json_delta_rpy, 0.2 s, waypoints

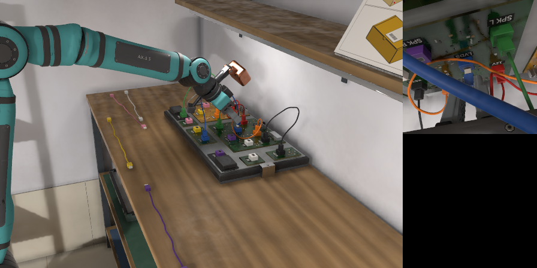R 843 -144 81, 59 -25 -77, 39 92 0, 13. Base. Camera -136 -1011 616, 63 66 -41, 72 -69 -1

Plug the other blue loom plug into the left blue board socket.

{"arm": {"position": {"x": -0.5, "y": -0.4, "z": -5.4}, "grip": 0.10}, "base": {"forward": 0.0, "left": 0.1, "turn_left": 0.0}}
